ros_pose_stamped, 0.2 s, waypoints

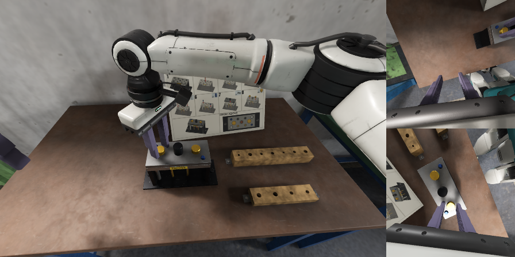R 426 94 154, 0 0 -100, -85 52 0, 34. L 318 356 259, 0 0 -100, -10 -100 0, 50. Base. Camera 151 0 507, 71 0 -71, 0 -100 0
right_pose: {position: {x: 0.4260, y: 0.0936, z: 0.1541}, orientation: {x: 0.489, y: -0.872, z: -0.002, w: 0.000}}
right_gripper: {position: 0.0345}
left_pose: {position: {x: 0.3177, y: 0.3559, z: 0.2586}, orientation: {x: -0.999, y: 0.049, z: 0.000, w: 0.000}}
left_gripper: {position: 0.0502}
base: {forward: 0.0000, left: 0.0000, turn_left: 0.000}

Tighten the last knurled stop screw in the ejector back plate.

right_pose: {position: {x: 0.4262, y: 0.0942, z: 0.1533}, orientation: {x: 0.488, y: -0.873, z: -0.002, w: 0.000}}
right_gripper: {position: 0.0183}
left_pose: {position: {x: 0.3167, y: 0.3557, z: 0.2579}, orientation: {x: -0.999, y: 0.048, z: 0.001, w: 0.000}}
base: {forward: 0.0002, left: 0.0000, turn_left: 0.000}
